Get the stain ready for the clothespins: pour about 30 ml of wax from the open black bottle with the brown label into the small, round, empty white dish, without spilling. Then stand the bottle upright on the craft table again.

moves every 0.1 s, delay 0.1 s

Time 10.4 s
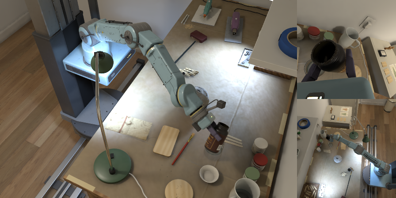C549 R558720392559540430464435433055e485681496

R481524466490511509500
R479526467491509508500
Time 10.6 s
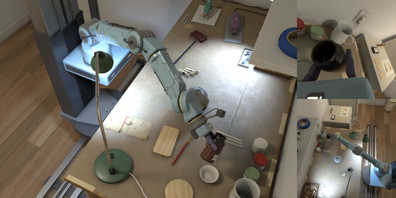C549 R554725384551538423464428441055e489688494

R477527469493507507500
R477523474495505504500
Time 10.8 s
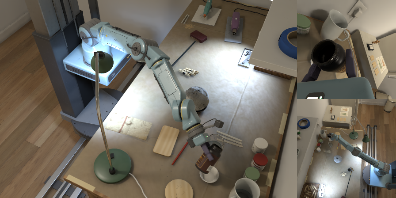C549 R549731377543536417465422448055e491698493

R480521480497503503500
R483516486
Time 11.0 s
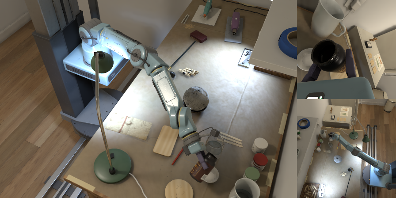C549 R545736372540534415466420451055e490705489

R489511491
R495503496
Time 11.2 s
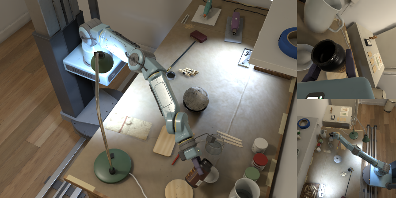C549 R541739369539534415466419452055e488708487

hold
hold
